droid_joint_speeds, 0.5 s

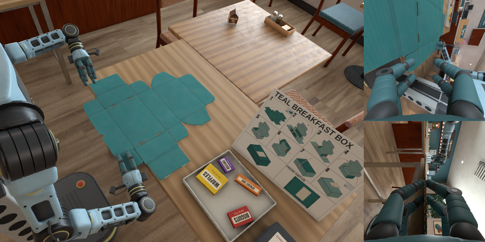R joints -16 10 8 75 104 -90 -120, 312 -132 1, 20 98 0, -1 0 100, 0, tips 18 -5 131, 19 9 131, -19 8 132, -19 -6 131. L joints -3 33 6 90 95 -101 88, 365 235 88, -11 -88 -45, 0 -46 89, 35, tips 19 26 131, 19 -25 131, -19 -26 132, -19 25 131. Torso joints 731. Base. Camera 122 -582 899, 44 41 -80, 78 -61 11

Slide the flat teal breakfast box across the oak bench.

[-0.56, -0.05, 0.09, 0.34, 0.03, -0.06, -0.20, 1.00, 0.000, 0.000, 0.000, 0.000, 0.000, 0.000, 0.000, 0.000, 0.000, 0.000, 0.000, 0.000, -0.01, 0.00, 0.00, 0.00, 0.00, 0.00, -0.01, 0.69, 0.000, 0.000, 0.000, 0.000, 0.000, 0.000, 0.000, 0.000, 0.000, 0.000, 0.000, 0.000, 0.000, 0.000, 0.000, 0.000]
